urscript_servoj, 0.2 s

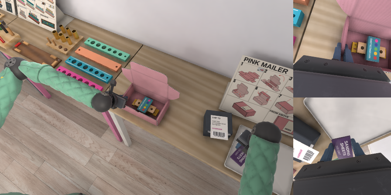R joints 102 52 -96 69 95 -95 24, 922 -548 77, 1 0 -100, -14 -99 0, 54. L joints 95 35 -91 114 54 -90 89, 806 64 52, 63 12 -76, 18 -98 -1, 9. Torso joints 445. Base. Camera 502 -427 959, 36 37 -86, 64 -76 -7
servoj([1.7734, 0.9140, -1.6722, 1.1990, 1.6557, -1.6573, 0.4188]) # right
rq_move(130) # right
servoj([1.6639, 0.6140, -1.5938, 1.9924, 0.9425, -1.5657, 1.5605]) # left
rq_move(234) # left
set_torso([0.445])
set_base([0.000, 0.000, 0.0000])

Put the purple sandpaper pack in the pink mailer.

servoj([1.8126, 0.9005, -1.6636, 1.2142, 1.6701, -1.7012, 0.4322]) # right
rq_move(153) # right
servoj([1.6630, 0.6128, -1.5963, 1.9910, 0.9409, -1.5664, 1.5599]) # left
rq_move(240) # left
set_base([0.000, 0.000, -0.0003])
